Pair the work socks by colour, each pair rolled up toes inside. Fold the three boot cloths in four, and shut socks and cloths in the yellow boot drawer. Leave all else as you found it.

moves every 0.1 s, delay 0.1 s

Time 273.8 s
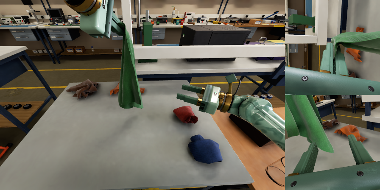C540 R539567338415509552552500585059e625582251 L485517347531557576487582444002e403500277 E497540

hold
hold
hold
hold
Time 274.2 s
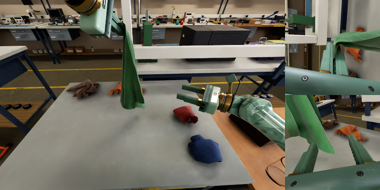C540 R539567338415509552552500585059e625582251 L485517347531557576487582444002e403500277 E497540

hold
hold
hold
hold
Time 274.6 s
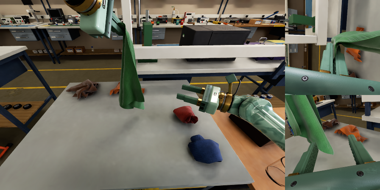C540 R539567338415509552552500585059e625582251 L485517347531557576487582444002e403500277 E497540

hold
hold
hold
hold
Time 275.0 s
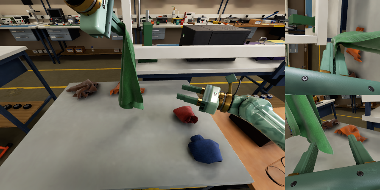C540 R539567338415509552552500585059e625582251 L485517347531557576487582444002e403500277 E497540

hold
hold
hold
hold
